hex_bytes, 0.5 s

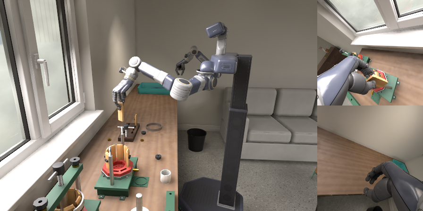R 196 331 1927, 0 100 0, -87 0 50, 16, tips 15 31 124, 23 63 126, 6 62 126, -10 40 66, -22 39 59. L -205 362 1114, 1 100 -1, 68 0 73, 5, tips 15 -36 124, 24 -57 125, 6 -56 125, -10 -43 56, -22 -42 51. Base. Camera 735, 0 31 95, 100 -1 0

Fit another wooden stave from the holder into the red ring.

8047FE7FE800800800D608008008008008008008008008008008008008008008003D23967D67EF7F4462FFF800800800800800800800800800800800800800800800800800800
